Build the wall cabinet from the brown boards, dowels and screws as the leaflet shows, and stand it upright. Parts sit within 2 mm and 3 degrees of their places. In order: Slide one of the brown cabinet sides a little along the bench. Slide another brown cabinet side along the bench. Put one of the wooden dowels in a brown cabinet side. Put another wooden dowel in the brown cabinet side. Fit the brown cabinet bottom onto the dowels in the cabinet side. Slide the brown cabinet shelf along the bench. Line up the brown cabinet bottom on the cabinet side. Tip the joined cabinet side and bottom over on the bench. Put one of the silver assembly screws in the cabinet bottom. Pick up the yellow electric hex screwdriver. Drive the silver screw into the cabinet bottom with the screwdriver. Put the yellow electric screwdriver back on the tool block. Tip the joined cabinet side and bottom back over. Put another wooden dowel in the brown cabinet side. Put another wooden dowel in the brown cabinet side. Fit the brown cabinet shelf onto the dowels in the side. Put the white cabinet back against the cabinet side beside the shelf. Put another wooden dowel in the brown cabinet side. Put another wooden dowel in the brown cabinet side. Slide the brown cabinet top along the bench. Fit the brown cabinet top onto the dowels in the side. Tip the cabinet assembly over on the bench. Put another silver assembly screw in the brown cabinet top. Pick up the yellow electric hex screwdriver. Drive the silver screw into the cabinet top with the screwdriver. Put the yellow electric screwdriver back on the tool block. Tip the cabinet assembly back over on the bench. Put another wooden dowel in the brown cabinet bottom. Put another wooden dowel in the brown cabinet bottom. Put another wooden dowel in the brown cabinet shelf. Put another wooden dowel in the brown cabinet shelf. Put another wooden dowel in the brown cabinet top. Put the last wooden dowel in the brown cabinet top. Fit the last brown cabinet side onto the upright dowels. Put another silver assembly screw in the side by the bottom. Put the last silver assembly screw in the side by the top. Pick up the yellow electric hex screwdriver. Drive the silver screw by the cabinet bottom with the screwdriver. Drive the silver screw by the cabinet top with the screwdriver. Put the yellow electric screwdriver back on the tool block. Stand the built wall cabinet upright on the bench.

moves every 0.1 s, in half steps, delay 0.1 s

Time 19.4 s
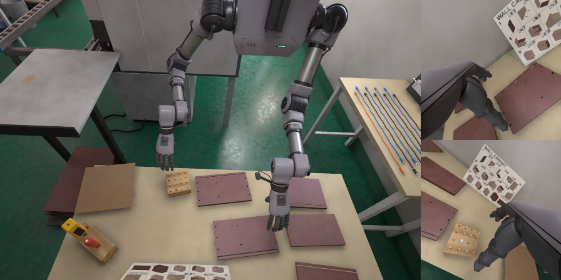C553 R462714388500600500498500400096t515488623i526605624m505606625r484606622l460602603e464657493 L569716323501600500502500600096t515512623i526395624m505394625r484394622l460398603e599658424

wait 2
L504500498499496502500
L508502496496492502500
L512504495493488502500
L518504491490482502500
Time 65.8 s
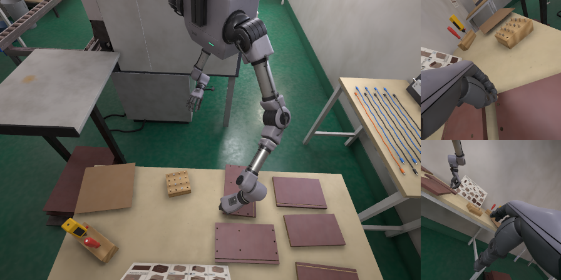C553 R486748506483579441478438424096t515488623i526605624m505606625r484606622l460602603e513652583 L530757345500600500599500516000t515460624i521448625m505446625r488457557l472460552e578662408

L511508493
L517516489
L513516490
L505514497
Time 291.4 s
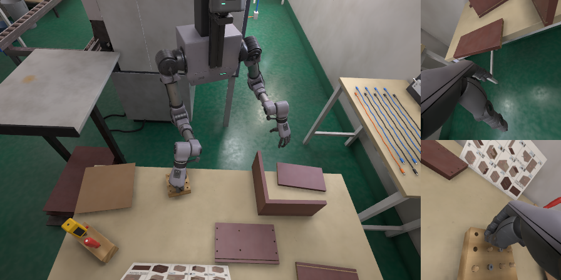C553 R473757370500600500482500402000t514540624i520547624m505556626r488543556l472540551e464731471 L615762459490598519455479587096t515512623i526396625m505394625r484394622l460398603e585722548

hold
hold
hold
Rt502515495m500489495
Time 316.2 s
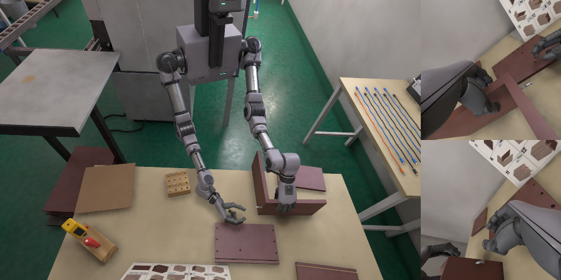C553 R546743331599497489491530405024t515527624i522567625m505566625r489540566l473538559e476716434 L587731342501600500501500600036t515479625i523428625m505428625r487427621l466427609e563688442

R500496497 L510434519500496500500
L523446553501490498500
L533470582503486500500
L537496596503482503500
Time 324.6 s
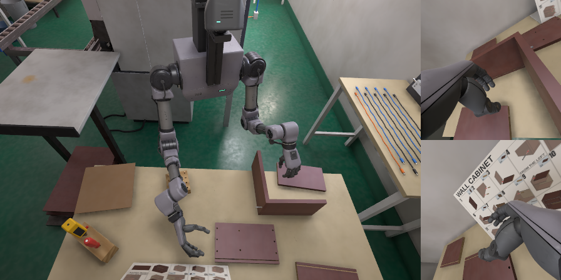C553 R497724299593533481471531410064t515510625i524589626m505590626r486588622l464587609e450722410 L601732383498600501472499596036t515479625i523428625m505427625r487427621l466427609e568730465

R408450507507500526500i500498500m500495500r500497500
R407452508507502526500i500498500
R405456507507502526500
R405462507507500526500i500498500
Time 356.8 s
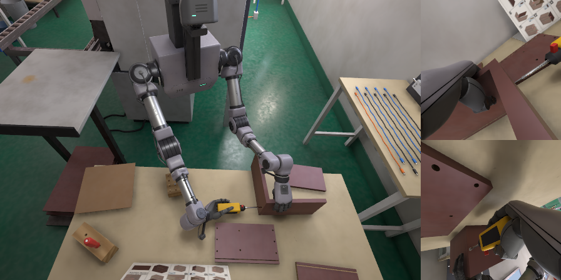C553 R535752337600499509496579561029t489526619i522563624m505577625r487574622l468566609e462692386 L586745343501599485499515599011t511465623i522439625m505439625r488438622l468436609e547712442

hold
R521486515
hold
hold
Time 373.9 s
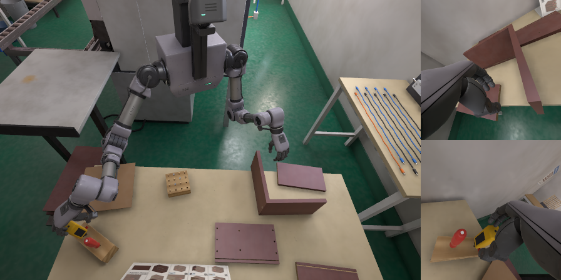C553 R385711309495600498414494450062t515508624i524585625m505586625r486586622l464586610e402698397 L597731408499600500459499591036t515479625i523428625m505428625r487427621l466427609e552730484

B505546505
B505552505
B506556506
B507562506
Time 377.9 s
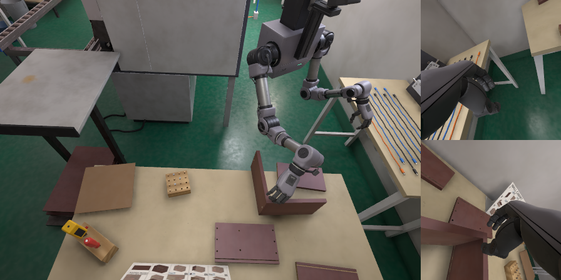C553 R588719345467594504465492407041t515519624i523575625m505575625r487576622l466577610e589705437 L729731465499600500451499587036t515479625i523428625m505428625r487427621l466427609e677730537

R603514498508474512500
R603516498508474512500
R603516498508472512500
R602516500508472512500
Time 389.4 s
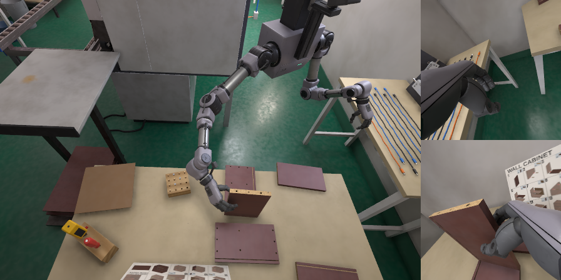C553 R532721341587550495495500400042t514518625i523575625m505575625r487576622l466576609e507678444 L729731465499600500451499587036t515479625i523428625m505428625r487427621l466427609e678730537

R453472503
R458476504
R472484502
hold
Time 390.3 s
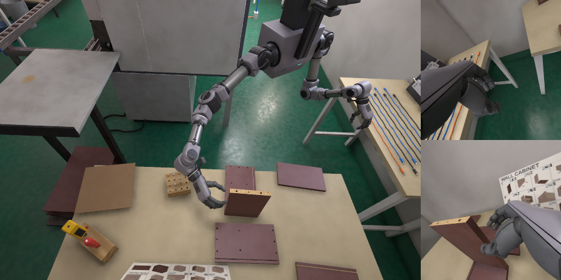C553 R522716341587549495495500400042t514518625i523575625m505575625r487576622l466576609e506674443 L729731465499600500451499587036t515479625i523428625m505428625r487427621l466427609e678730537

B510497486
B521494471
B531491455
B539489443
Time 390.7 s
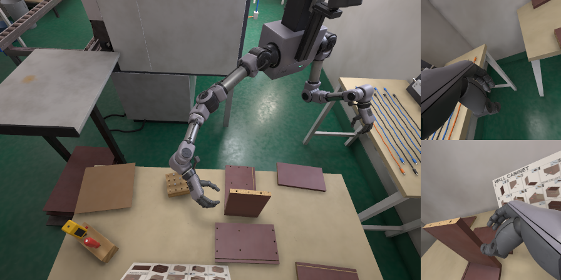C553 R509716342586549488487500401042t514518625i523575625m505575625r487576622l466576609e501674443 L725731448499600500458500591036t515479625i523428625m505428625r487427621l466427609e679730524

B545487436
B549485430
B549485429
B548485430
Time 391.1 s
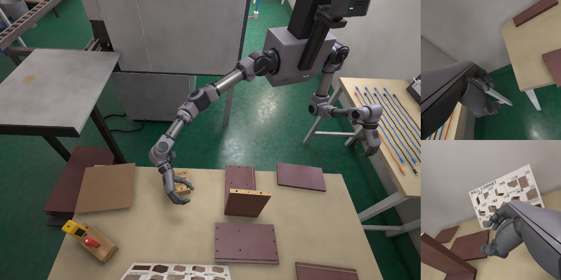C553 R476716345582549471467500406042t514518625i523575625m505575625r487576622l466576609e489674447 L710731406499600500477499597036t515479625i523428625m505428625r487427621l466427609e680730489

B543487438
B535489449
B527492461
B517496475
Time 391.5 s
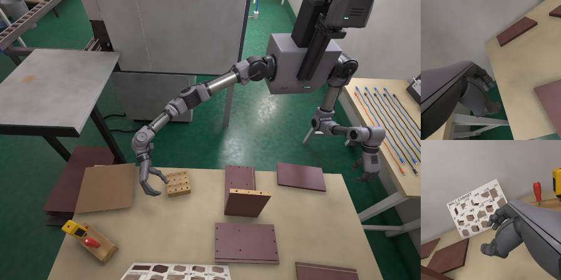C553 R451716353576549458452500412042t514518625i523575625m505575625r487576622l466576609e480674451 L691731375499600501493499600036t515479625i523428625m505428625r487427621l466427609e675730462

hold
hold
hold
hold
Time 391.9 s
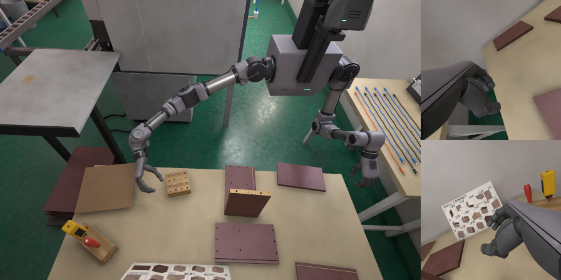C553 R449716354576549457451500413042t514518625i523575625m505575625r487576622l466576609e480674452 L689731373499600501494499600036t515479625i523428625m505428625r487427621l466427609e675730460

hold
hold
hold
Ri500501500
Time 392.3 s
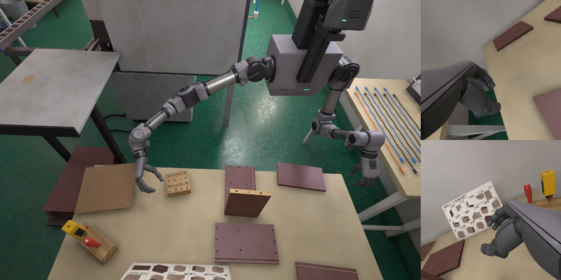C553 R449716354576549457451500413042t514518625i523575625m505575625r487576622l466576609e480674452 L689731373499600501494499600036t515479625i523428625m505428625r487427621l466427609e675730460

Rt500496500i500506501m500503500r500498500
Rt500487501i501516502m500511501r501485493l502492499
Rt500477500i502521501m500521501r502471476l505474489
Rt501475498i502519499m500525500r502470457l507462468
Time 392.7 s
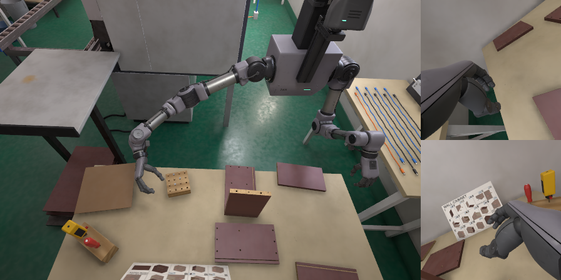C553 R449716354576549457451500413069t514505626i524591627m505587627r488558612l468564607e480674452 L689731373499600501494499600036t515479625i523428625m505428625r487427621l466427609e675730460

Ri501514497m500519499r501482457l505474458
Rr500494472l501490468
Rm500504499l499501484
Rr500500496l500500493
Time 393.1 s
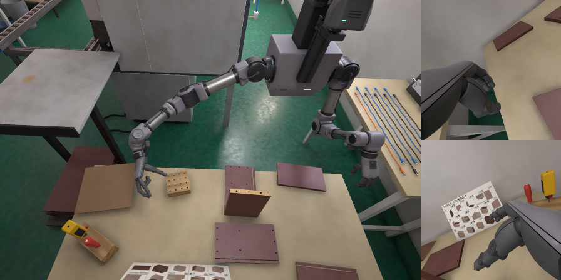C553 R449716354576550457451500413096t515488623i526603625m505606626r489539568l473538564e480674452 L689731372499600501494499600036t515479625i523428625m505428625r487427621l466427609e675730460

Rl500500496
hold
hold
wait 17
R497512500507504504500t500507501i500499500m500498500
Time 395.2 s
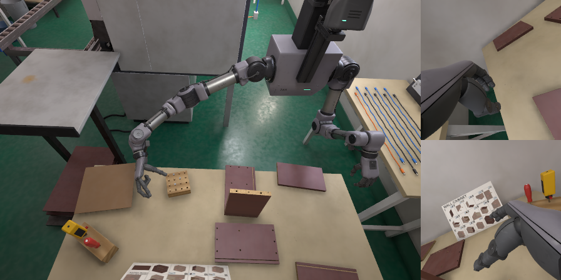C553 R449716354576549457451500413096t515488623i526603625m505606625r489540567l473538560e480674452 L689731372499600500494499600036t515479625i523428625m505428625r487427621l466427609e675730460

R494526500516508509500t500510501i500495500m500494500
R493534499524510512500t500512501i499493500m500491500
R493536496528514516500t500511500i499491499m500490500
R492532494527516520500t500511500i499491499m500490500
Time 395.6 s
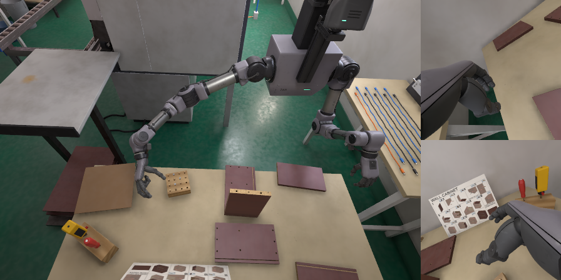C553 R447723354568562461444510418079t515502624i525594626m505597625r489540567l473538560e480675454 L689731372499600501494499600036t515479625i523428625m505428625r487427621l466427609e675730460

R496524492528516523500t500511500i499491500m500490500
R502516491525516523500t499511500i499490500m500489500
R511512491523516525500t500511500i499490500m500489500
R521514497523516522500t500511500i499489500m500489500
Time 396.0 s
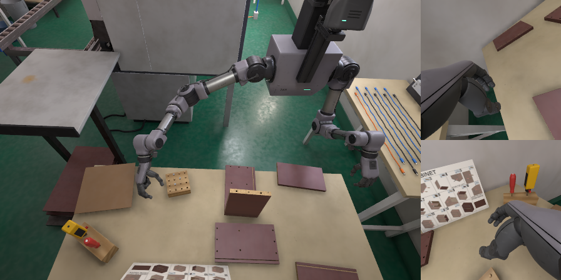C553 R447727353552579467433514427052t515515624i524581625m505583625r489540567l473538560e480677457 L689731372499600501494499600036t515479625i523428625m505428625r487427621l466427609e675730460

R530518504523518522500t500509500i499490500m500489500
R538524517523520522500t500509500i499489500m500489500
R545530524522522521500t500509500i499489500m500489500
R551538535521524518500t500502500i500495500m500495500
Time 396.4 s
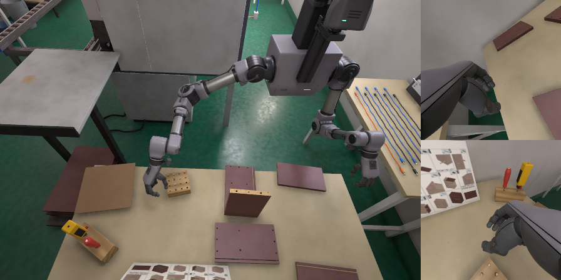C553 R454733356534591476421514440026t515527624i522568625m505569625r489540567l473538560e480681462 L689731372499600501494499600036t515479625i523428625m505428625r487427621l466427609e675730460

R555540546520524520500t500503500i500496500m500495500
R556540555519524521500t500505499i500497499m500497499r500500499
R554538563517524520500t502523492i499488496m500489495r500500497l500500498
R553532571519524518500t500501500i500499500m500498500r500501500l500500499
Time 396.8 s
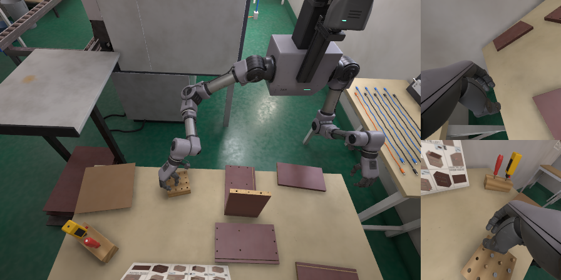C553 R466742368516597485410508458010t516536623i522561624m505562624r489540565l473538559e484688469 L689731372499600501494499600036t515479625i523428625m505428625r487427621l466427609e675730460

R551526576520524520500t501509497i500496499m500495499r500500499l500500499
R548522577521524518500t499489504i500505502m500504503r500500501l500500501
R540522570520522514500
R525526545514514509500r500500501
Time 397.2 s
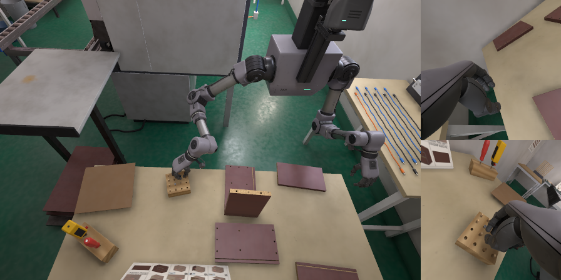C553 R475746384502600497403501475013t515534624i522562625m505562625r489540565l473538559e492700475 L689731373499600501494499600036t515479625i523428625m505428625r487427621l466427609e675730460

R509528518m500501500
R500518503i500501500
hold
hold
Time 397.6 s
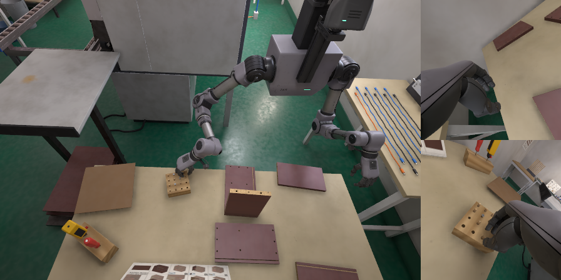C553 R476750386500600499403500477017t515531625i522563625m505563625r489540566l473538560e496705475 L689731372499600500494499600036t515479625i523428625m505428625r487427621l466427609e675730460

hold
hold
hold
R498520499502500501500
R500538497503500500500
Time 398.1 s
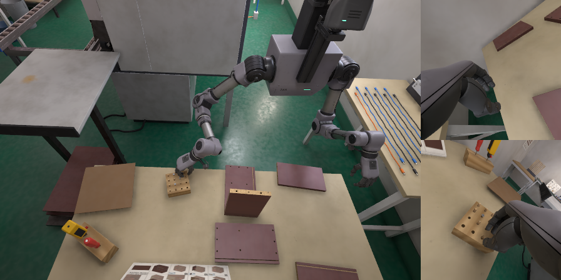C553 R476752386500600500403500477018t515531625i522563625m505563625r489540566l473538560e498707475 L689731372499600501494499600036t515479625i523428625m505428625r487427621l466427609e675730460

R503536497
R501522498
hold
hold
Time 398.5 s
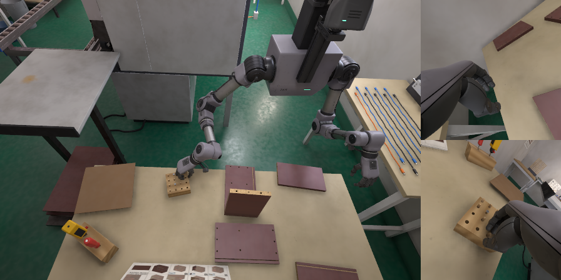C553 R476757386500600501403501477018t515531625i522563625m505563625r489540566l473538560e502711474 L689731372499600500494499600036t515479625i523428625m505428625r487427621l466427609e675730460

hold
Rt500505500i500497500m500497500
Rt500506500i500496500m500495500
Rt500506499i500496500m500495500
Rt500506499i500495500m500495500
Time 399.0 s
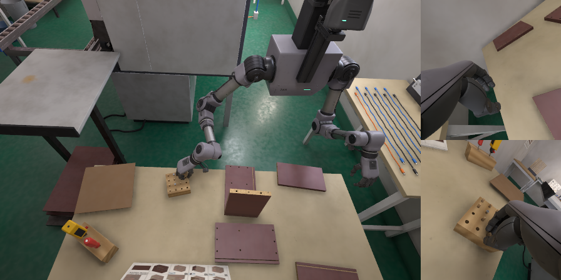C553 R476757386500600501403500477008t515536625i522560625m505559625r489540566l473538560e502711474 L689731372499600500494499600036t515479625i523428625m505428625r487427621l466427609e675730460

Rt500505500i500495500m500495500
Ri500495500m500495500
Rt500500501i500495500m500495500
Rt500503499i500499499m500499499
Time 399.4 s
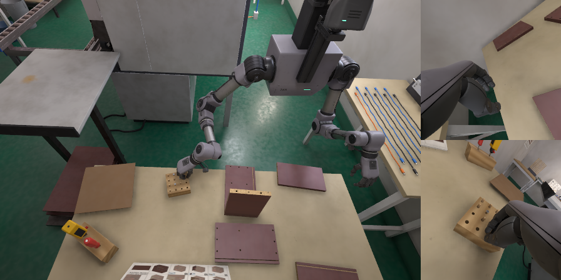C553 R476757386500600501403500477001t515539625i521555626m505554626r489540566l473538560e502710474 L689731372499600500494499600036t515479625i523428625m505428625r487427621l466427609e675730460

Rt501508497i500498499m500498498r500500498l500500498
Rt501512495i500497498m500497497r500500497
Rr500500497l500500497
Rt501509497i499494498m500495498r500500497
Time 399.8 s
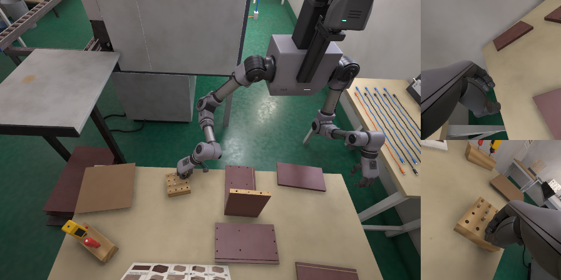C553 R476757386500600501403501477000t515542623i521556625m505554625r489540563l473538557e502711474 L689731372499600501494499600036t515479625i523428625m505428625r487427621l466427609e675730460

Rr500500497l500500498
Rm500496499r500500497l500500498
Rr500500497l500500498
hold
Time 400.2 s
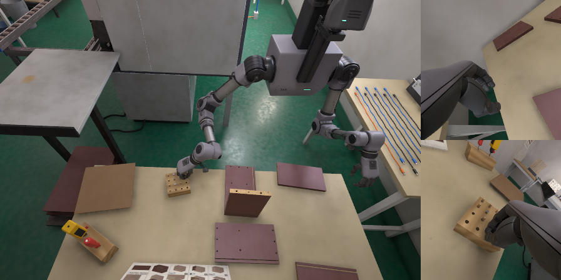C553 R476757386500600501403500477000t515542624i521556625m505553625r489540559l473538555e502711474 L689731372499600500494499600036t515479625i523428625m505428625r487427621l466427609e675730460

Rr500501498l500501498
hold
hold
Rr500501498l500501498
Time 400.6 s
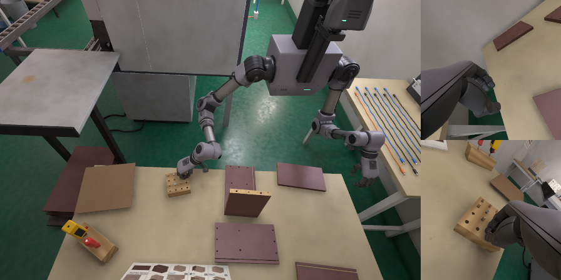C553 R476757386500600501403500477000t515542624i521556625m505553625r488541557l473539553e502711474 L689731372499600501494499600036t515479625i523428625m505428625r487427621l466427609e675730460

hold
hold
hold
hold
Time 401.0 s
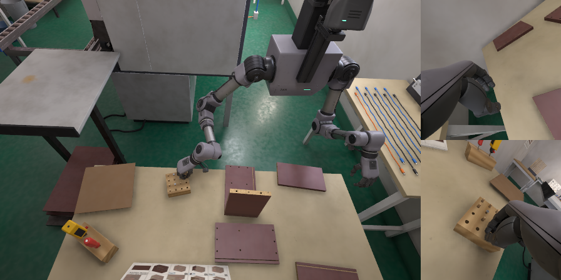C553 R476757386500600501403500477000t515542624i521556625m505553625r488542556l472539551e502711474 L689731372499600500494499600036t515479625i523428625m505428625r487427621l466427609e675730460

R502494501
R502484501
R500474500
R504466498500498500500
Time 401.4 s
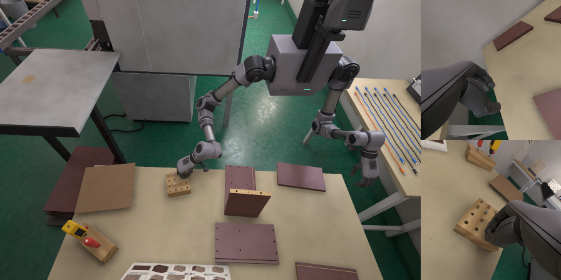C553 R477754386500600501403500477000t515542624i521556625m505553625r488542556l472539551e500709475 L689731373499600501494499600036t515479625i523428625m505428625r487427621l466427609e675730460

R523464498500490500500
R547468497500482500500
R571484497500472500500
R585500495500468500500
